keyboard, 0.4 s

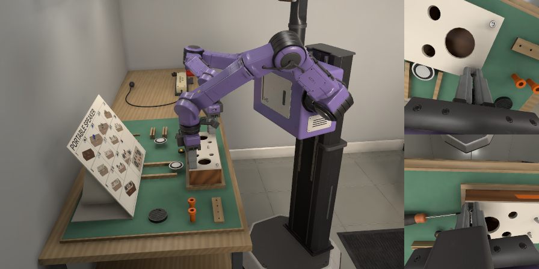R 12 630 1286, 0 100 0, 26 0 -97, 8. L -59 627 1028, 0 100 0, 21 0 -98, 8. Base. Camera 732, -2 45 89, 100 4 0

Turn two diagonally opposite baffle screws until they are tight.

R> s1 e51 x2 L> e51 x3
